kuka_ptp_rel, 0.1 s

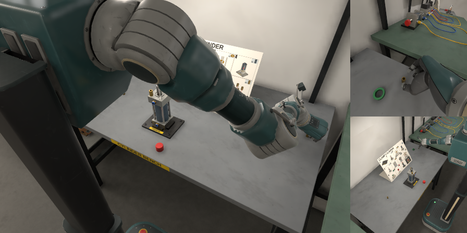R joints 28 33 -35 49 -3 -48 122, 617 -449 43, 46 5 -89, 10 -99 0, 19, tips 15 23 124, 15 71 126, 6 43 74, -10 40 66, -22 39 59. Torso joints 899. Base. Camera -219 -387 771, 61 42 -67, 52 -85 -6

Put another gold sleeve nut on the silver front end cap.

PTP_REL {A1 1.00, A2 -1.16, A3 -0.18, A4 -2.99, A5 -0.77, A6 1.61, A7 0.32}
GRIP(20.0)
